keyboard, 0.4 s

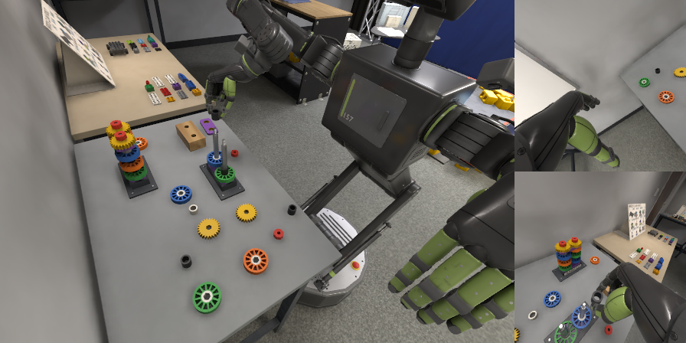R -86 355 567, -22 91 -34, -85 -1 53, 9, tips 15 29 124, 15 62 125, 7 43 68, -10 40 60, -20 38 54. L 221 256 121, 0 100 0, 85 0 53, 96, tips 15 12 123, 21 -106 124, 4 -106 125, -13 -107 122, -28 -104 102. Base. Camera 565, 5 71 70, 100 -7 0

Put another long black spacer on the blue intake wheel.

R> a1 f10 s21 q1 x9
